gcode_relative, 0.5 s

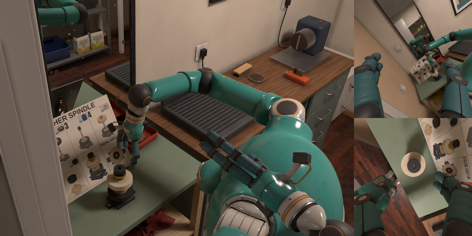R 468 -10 220, 14 10 -98, 79 -62 5, 88, tips 0 -53 145, 12 53 147, -12 52 147. L 51 248 616, 86 -51 -1, -41 -68 -61, 126, tips 0 75 145, 12 -74 147, -12 -74 147. Base. Camera -81 789 1085, 34 -73 -59, -88 -46 6

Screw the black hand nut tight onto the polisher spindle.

T1 G91 G1 X-31.2 Y-23.6 Z39.9 A8.5 B-11.3 C-1.0 S89.8
